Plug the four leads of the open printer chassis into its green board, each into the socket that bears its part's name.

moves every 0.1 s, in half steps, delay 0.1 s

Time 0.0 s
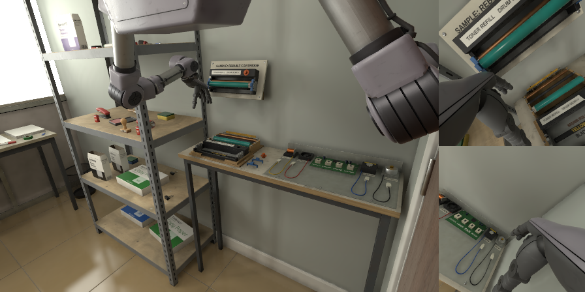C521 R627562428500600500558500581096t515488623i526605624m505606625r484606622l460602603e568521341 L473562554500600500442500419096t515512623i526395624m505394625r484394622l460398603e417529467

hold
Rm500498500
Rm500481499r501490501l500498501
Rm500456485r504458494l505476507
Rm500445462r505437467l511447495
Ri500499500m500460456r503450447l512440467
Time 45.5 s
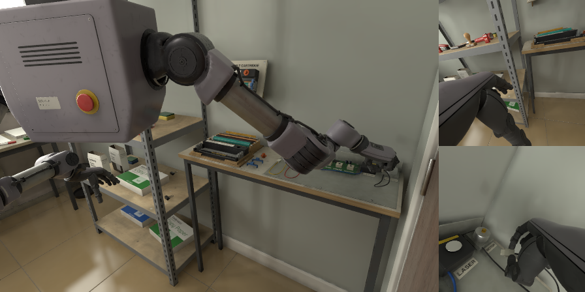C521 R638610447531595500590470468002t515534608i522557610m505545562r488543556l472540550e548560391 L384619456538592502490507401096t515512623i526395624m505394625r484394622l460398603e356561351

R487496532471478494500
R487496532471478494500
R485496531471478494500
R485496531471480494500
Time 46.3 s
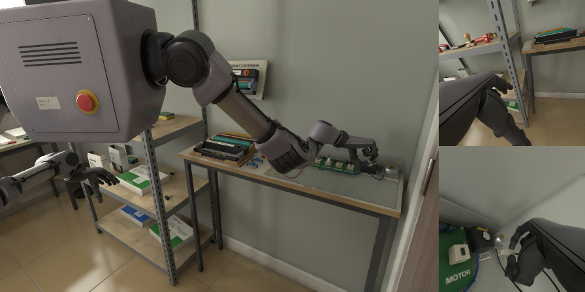C521 R633607459544585471590458515002t515534608i522557610m505545562r488543556l472540550e541566403 L384619456538592502490507401096t515512623i526395624m505394625r484394622l460398603e356561351

R487498529471478494500
R487498529471478494500
R485498531471478494500
R486498528471480494500
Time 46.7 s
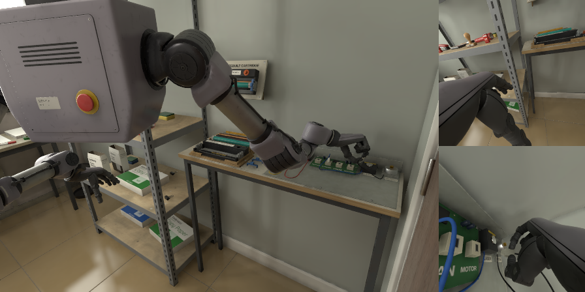C521 R630606465554575460584460538002t515534608i522557610m505545562r488543556l472540550e537568408 L384619456538592502490507401096t515512623i526395624m505394625r484394622l460398603e356561351

R486500525471480494500
R489504523471478494500
R491508522471478494500
R491510519472480496500
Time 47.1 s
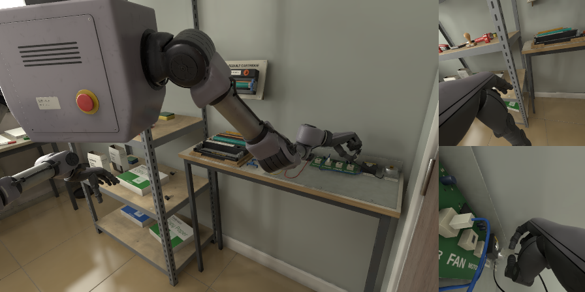C521 R628606470564562454574468559002t515534608i522557610m505545562r488543556l472540550e535569411 L384619456538592502490507401096t515512623i526395624m505394625r484394622l460398603e356561351

R490512517474480495500
R493512515476482495500
R496518508483488497500
R498520507492494499500
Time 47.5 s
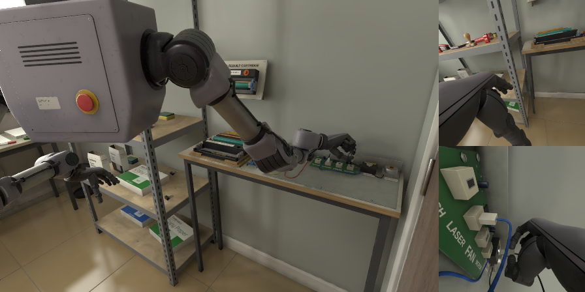C521 R626608474572551453564478574002t515534608i522557610m505545562r488543556l472540550e532571413 L384619456538592502490507401096t515512623i526395624m505394625r484394622l460398603e356561351

R498516504
R500512500500498500500
R502506499
hold
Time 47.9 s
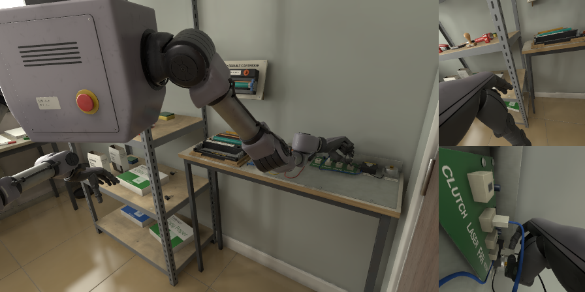C521 R626611474573549453562479576002t515534608i522557610m505545562r488543556l472540550e532571414 L384619456538592502490507401096t515512623i526395624m505394625r484394622l460398603e356561351

hold
R498502501502502499500
R497504500505502496500
R498506501
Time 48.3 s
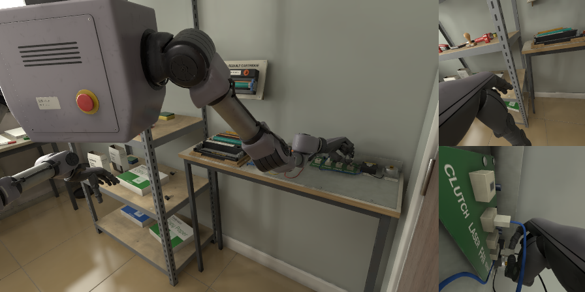C521 R626611474573549453563478575002t515534608i522557610m505545562r488543556l472540550e531571414 L384619456538592502490507401096t515512623i526395624m505394625r484394622l460398603e356561351

R500506500
R500506500
R500508500501500502500
R499510498504500502500
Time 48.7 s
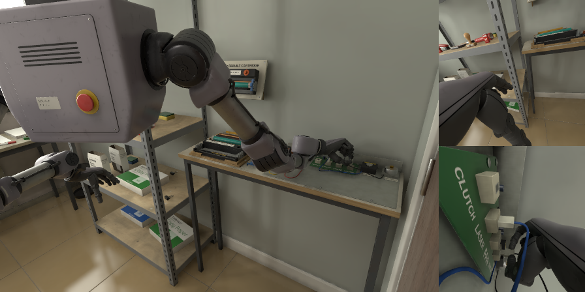C521 R626613474574549454562477575002t515534608i522557610m505545562r488543556l472540550e531571415 L384619456538592502490507401096t515512623i526395624m505394625r484394622l460398603e356561351

R498510497506500501500t502510496i499489494m500500501
Rt502512495i499487493
R499506496t503514493i499486491
Rt504516492i499484489
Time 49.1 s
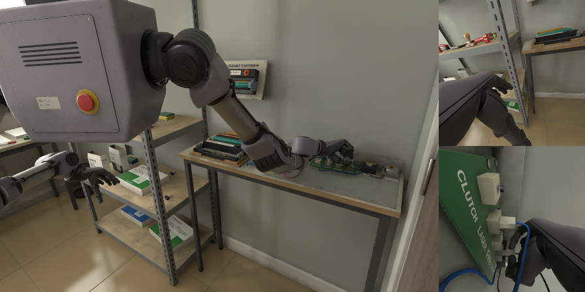C521 R626613475574551455562475574002t514534608i522557610m505545563r488543556l472540550e531571414 L384619456538592502490507401096t515512623i526395624m505394625r484394622l460398603e356561351

Rt504518491i498482488
Rt505521489i499480486
R498508494502500499500i498479485
R497512492506500498500t505522488
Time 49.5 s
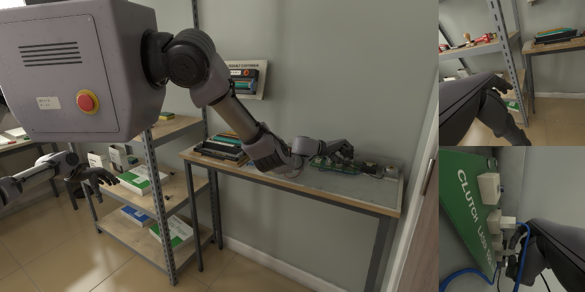C521 R626614475574551455562475574002t514534608i522557610m505545563r488543556l472540550e531571414 L384619456538592502490507401096t515512623i526395624m505394625r484394622l460398603e356561351

R497514492507500500500
R497514492
hold
R496512495500500500500
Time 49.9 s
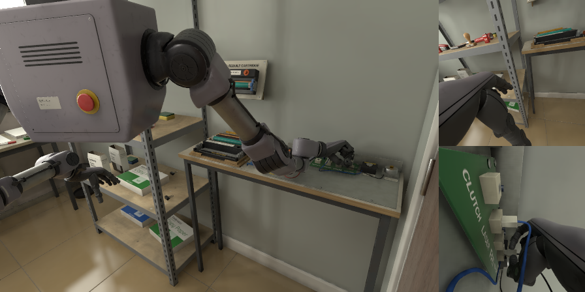C521 R626614474574552458562471573001t512535607i522558610m505545563r488543556l472540550e531571413 L384619456538592503490507401096t515512623i526395624m505394625r484394622l460398603e356561351

hold
hold
R496508495l500500501
R498504497t506516492i499484489m500499502r500499502l500499502
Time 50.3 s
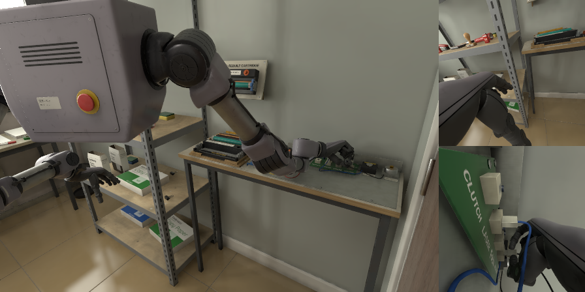C521 R626614474574552458562471573001t512535607i522558610m505545563r488543556l472540550e531571413 L384619456538592502490507401096t515512623i526395624m505394625r484394622l460398603e356561351

R499502498t505505498i500494496m500498507r500497506l500499504
R500500500t504500501i500501499m500500508r500498506l501498507
Rt504495501i501505499m500500506r500499506l501498506
Rt503495501i501506500m500500505r500499505l500499505
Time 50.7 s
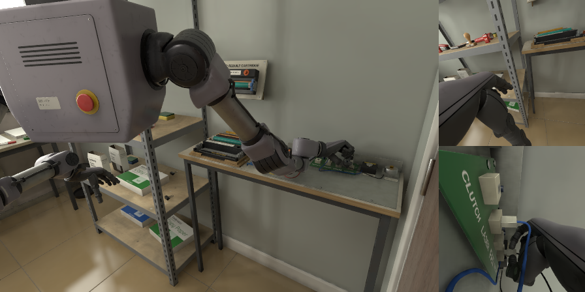C521 R626614474574552458562471573002t514534608i522559610m505544570r489541561l473538556e531571413 L384619456538592502490507401096t515512623i526395624m505394625r484394622l460398603e356561351

Rt502495500
Rt500498500i500501500r500500502l500500501
Rt499500500i500499500m500500501
R500498500t499500500i500500499
R501490502500502503500i500501500
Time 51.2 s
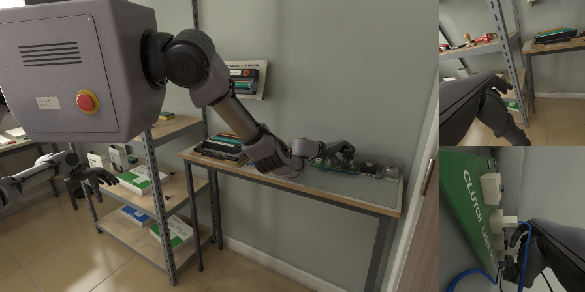C521 R626614474574552458562471573009t516529609i522563610m505544574r489540566l473538559e531571413 L384619456538592502490507401096t515512623i526395624m505394625r484394622l460398603e356561351

R502482499498502507500i500501500
R500476497497502510500
R495480494496502511500
R492488489496500508500
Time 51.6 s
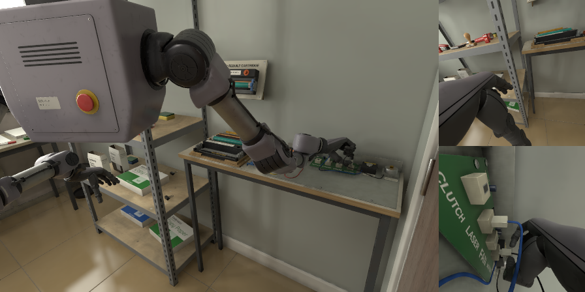C521 R626611474571555456564475572009t516529609i522564609m505544574r489540566l473538559e532571412 L384619456538592502490507401096t515512623i526395624m505394625r484394622l460398603e356561351

R491496487496500508500
R493504490
R496508495
R498512497
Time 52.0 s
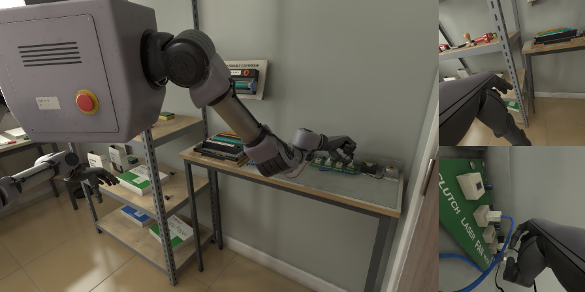C521 R624610472568557454565480573009t516529609i522564609m505544574r489540566l473538559e533572409 L384619456538592502490507401096t515512623i526395624m505394625r484394622l460398603e356561351

R499514496
R498520494
R495524494i500501502
R494528492
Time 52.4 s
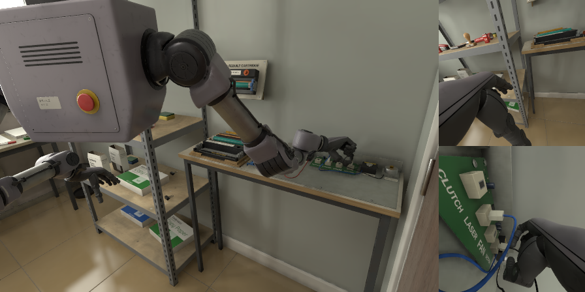C521 R624611471568557455565479573008t516529609i522563608m505544574r489540566l473538559e532572408 L384619456538592502490507401096t515512623i526395624m505394625r484394622l460398603e356561351

R494530489i500502503
R494524489i500501503
Ri500501504
hold
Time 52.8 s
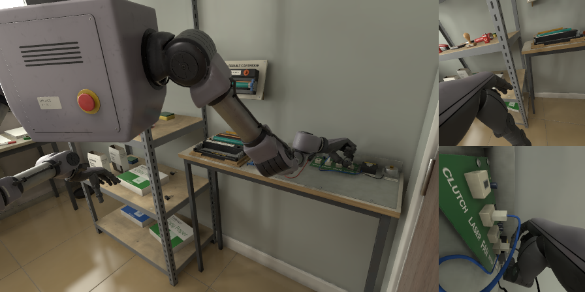C521 R625612472569557455565479573009t516529609i522564608m505544574r489540566l473538559e532572408 L385619456538592503490507401096t515512623i526395624m505394625r484394622l460398603e356561351

hold
R496518491t500498500i500504504
R496510495i500505504
R499504498t500498500
R502498499t500501500i500502502
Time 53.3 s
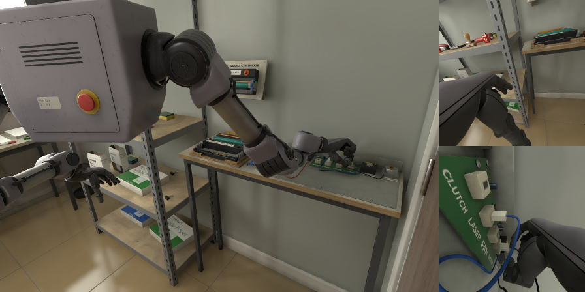C521 R624612472568557455565479573010t516528608i522564609m505544574r489540566l473538559e532572409 L384619456538592503490507401096t515512623i526395624m505394625r484394622l460398603e356561351

R501494502i500501502
R496492505i500499501
R490486507503504500500i500498499
R487480509508508501500
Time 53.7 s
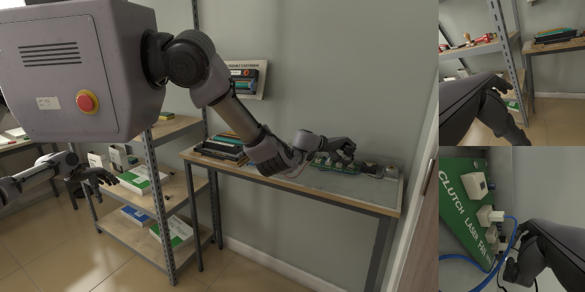C521 R624611472568557454566480573010t516529608i523566611m505544574r489540566l473538559e532572409 L384619456538592502490507401096t515512623i526395624m505394625r484394622l460398603e356561351

R487476509517514503500
R487472509524518502500
R488470507527522503500
R489468506527524503500
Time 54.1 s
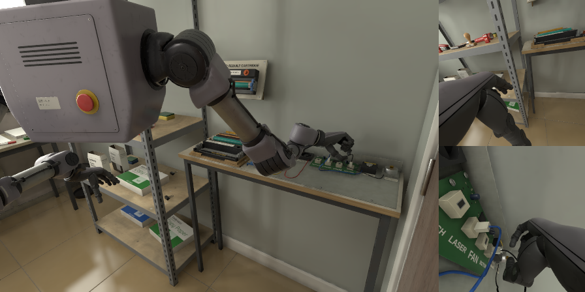C521 R621606474563564455572473564010t516529608i522564610m505544574r489540566l473538559e532572410 L384619456538592502490507401096t515512623i526395624m505394625r484394622l460398603e356561351

R488464504528524501500
R488464501530524503500
R486464498528524504500
R483464500530524503500
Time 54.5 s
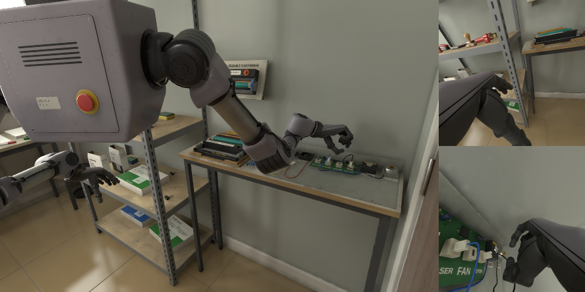C521 R618599475554574460583463542010t516529608i522564610m505544574r489540566l473538559e532571412 L384619456538592502490507401096t515512623i526395624m505394625r484394622l460398603e356561351

R474474505528524501500
R464484509527526503500
R457492512528526504500
R452498513530524503500
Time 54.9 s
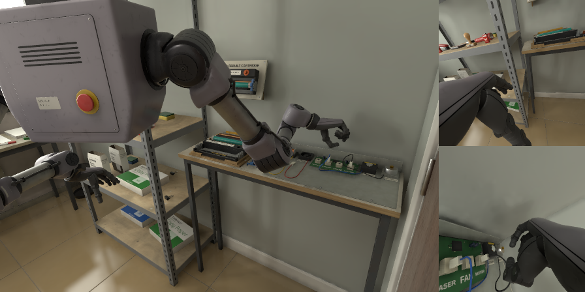C521 R612593476545583468589458518010t516529608i522564610m505544574r489540566l473538559e531571414 L384619456538592502490507401096t515512623i526395624m505394625r484394622l460398603e356561351

R449502512530524503500
R449504512527524503500
R452508516527524503500
R453514514528524504500
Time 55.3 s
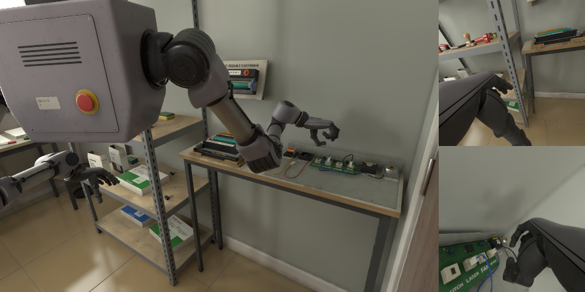C521 R601593479539590480591459492010t516529608i522564610m505544574r489540566l473538559e526573417 L384619456538592502490507401096t515512623i526395624m505394625r484394622l460398603e356561351

R453518514530524503500
R455522513530524503500
R455524513530524503500
R457524512528524504500
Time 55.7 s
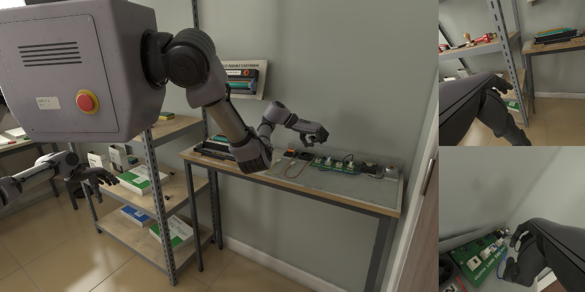C521 R591597483534594494588466467010t516529608i522564610m505544574r489540566l473538559e520576420 L384619456538592502490507401096t515512623i526395624m505394625r484394622l460398603e356561351

R457526512528524504500
R455524513528524504500
R455526513530524503500
R458526511530524503500
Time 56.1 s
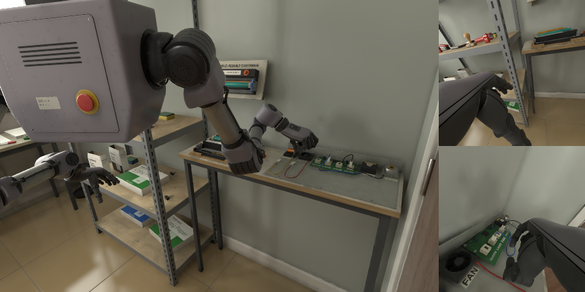C521 R581603486532594509581478446010t516529608i522564610m505544574r489540566l473538559e513578422 L384619456538592502490507401096t515512623i526395624m505394625r484394622l460398603e356561351

R463528510527524503500
R466528510528524504500
R466530510530524503500
R469530508528522501500
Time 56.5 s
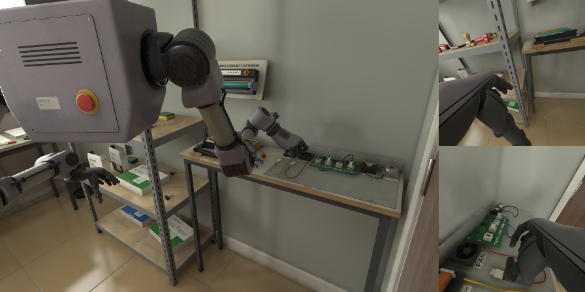C521 R572608489533591523569493428010t516529608i522564610m505544574r489540566l473538559e507579422 L384619456538592502490507401096t515512623i526395624m505394625r484394622l460398603e356561351

R475530506522518503500
R482530506517512503500
R492524503508506501500
R496518501
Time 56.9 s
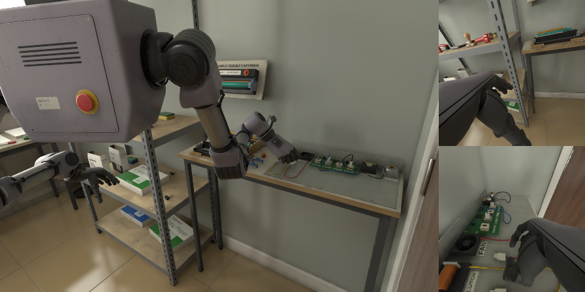C521 R567615491536587534559508419010t516529608i522564610m505544574r489540566l473538559e503581421 L384619456538592502490507401096t515512623i526395624m505394625r484394622l460398603e356561351

hold
R500502500500500500500
hold
hold
R507504502
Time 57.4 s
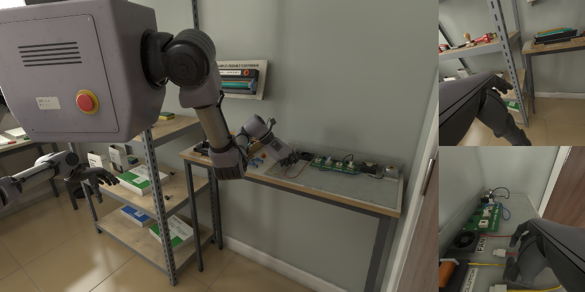C521 R566617491536587535558509419010t516529608i522564610m505544574r489540566l473538559e502581421 L384619456538592502490507401096t515512623i526395624m505394625r484394622l460398603e356561351

R514510502
R521514505500498500500
R524518505500496500500
R518520504
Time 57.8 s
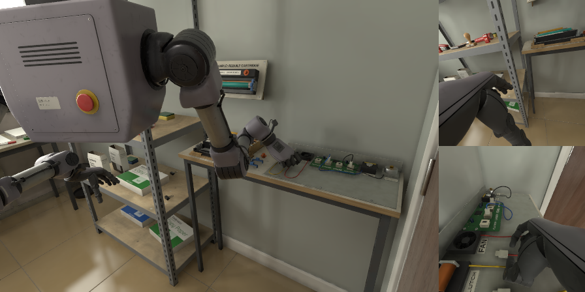C521 R569619492536587535558509419010t516529608i522564610m505544574r489540566l473538559e504581422 L384619456538592502490507401096t515512623i526395624m505394625r484394622l460398603e356561351

R510520503
R504516502
R503510500
R500506500
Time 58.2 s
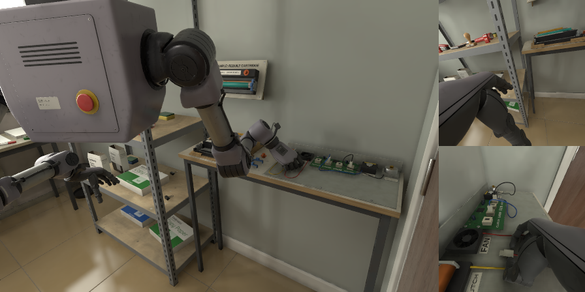C521 R572623493535587536559509420009t516529608i522564610m505544574r489540566l473538559e505580422 L384619456538592502490507401096t515512623i526395624m505394625r484394622l460398603e356561351

R500506500
Ri500498500
Rt500503500i500495500
hold
Rt500503501i500495500
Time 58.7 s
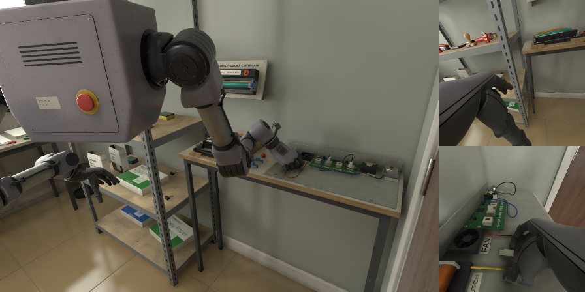C521 R572623493535587536559509420007t516530608i522562609m505544574r489540566l473538559e506580423 L384619456538592502490507401096t515512623i526395624m505394625r484394622l460398603e356561351

Rt499503501i499495500
Rt499498501i500500501
Rt500503499i500496498m500500499r500500499l500500499
Rt500508497i499492495m500500497r500500497l500500497
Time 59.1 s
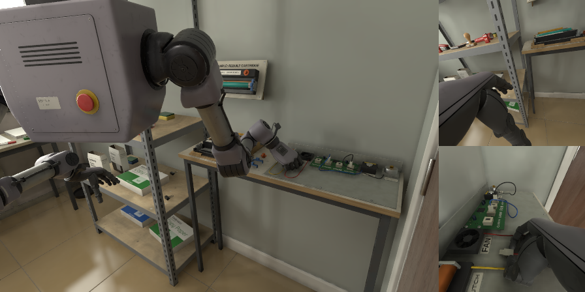C521 R572623493535587536559509420003t516532608i522557610m505544574r489540566l473538559e506580423 L384619456538592502490507401096t515512623i526395624m505394625r484394622l460398603e356561351

Rt501511496i499489494
Rm500500497r500500497
Rm500500497r500500497l500500498
Rm500500497l500500498
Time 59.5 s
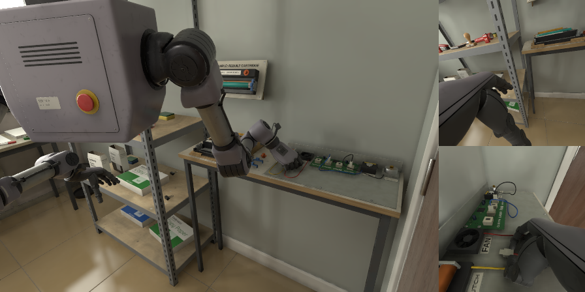C521 R572623493535587536559509420002t516532607i522556609m505544571r489540563l473538557e506580423 L384619456538592502490507401096t515512623i526395624m505394625r484394622l460398603e356561351

Rt501511496m500500497r500500497l500500498
Rm500500497l500501498
Rm500500497r500501497l500501498
R499502498t502517493i499485490m500500497l500501498
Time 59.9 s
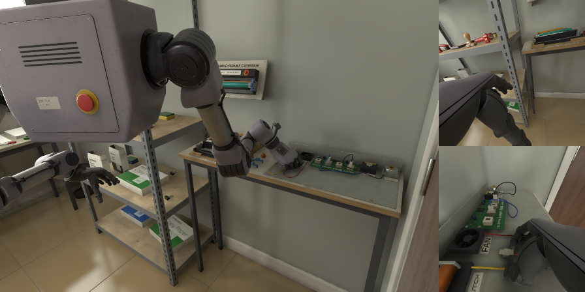C521 R572623493535586536559509420002t516533607i522556609m505544567r489540559l473538554e506580423 L384619456538592502490507401096t515512623i526395624m505394625r484394622l460398603e356561351

R499500498t502519491i499482488r500501498l500501498
R499492498499498498500t502519491m500501498r500501499
R500482497497496500500t503519490r500501499l500501499
R504472499490492500500t503515493i499486491m500501498r500501499l500501499
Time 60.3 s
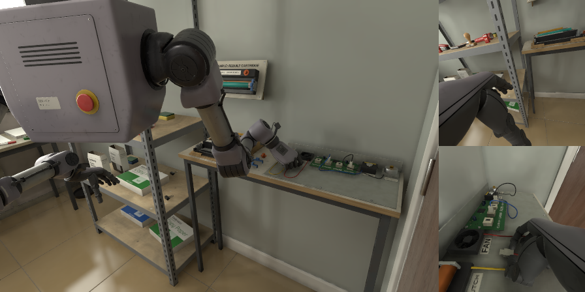C521 R572622493535587535560508421002t515533608i522556610m505544564r488542557l472540552e506580422 L384619456538592502490507401096t515512623i526395624m505394625r484394622l460398603e356561351

R509468498483488497500t502510496i499490494r500501498l500501499
R513464501478484497500t501509497i499491495r500501499
R515462497472480496500
R518460497469476495500t502509496
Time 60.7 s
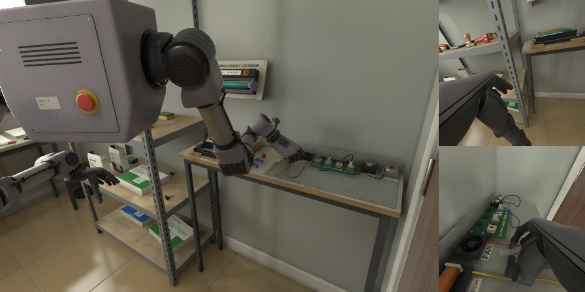C521 R574615492533590527568497427002t515533608i522557610m505545562r488543555l472541551e507579423 L384619456538592502490507401096t515512623i526395624m505394625r484394622l460398603e356561351

R518462497469476495500
R515462497469478495500t502511495i499489493
R515462497469478495500t502509496i499491494
R516462498469478495500
